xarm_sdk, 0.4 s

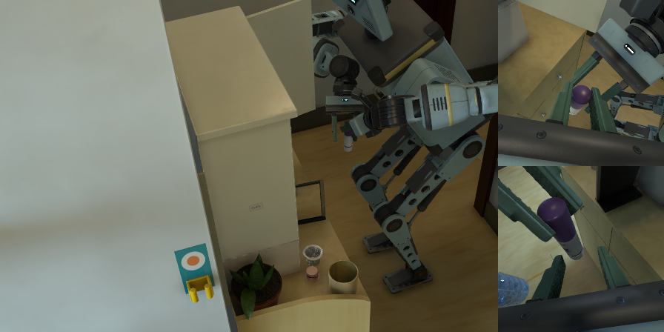R 339 257 114, 27 71 -64, 94 -34 2, 46. L 338 283 178, 29 -71 -64, -93 -37 -1, 24. Camera 874 1625 1364, -13 -73 -67, -96 26 -10
right.set_servo_cartesian([338.6, 256.6, 114.3, 178.5, -49.9, 71.0])
right.set_gripper_position(358)
left.set_servo_cartesian([338.2, 282.9, 178.3, -179.2, -49.9, -68.7])
left.set_gripper_position(184)

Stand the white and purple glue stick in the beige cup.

right.set_servo_cartesian([312.6, 187.3, 101.0, 179.9, -49.5, 78.5])
right.set_gripper_position(389)
left.set_servo_cartesian([353.1, 356.3, 188.2, -179.4, -49.3, -46.4])
left.set_gripper_position(161)
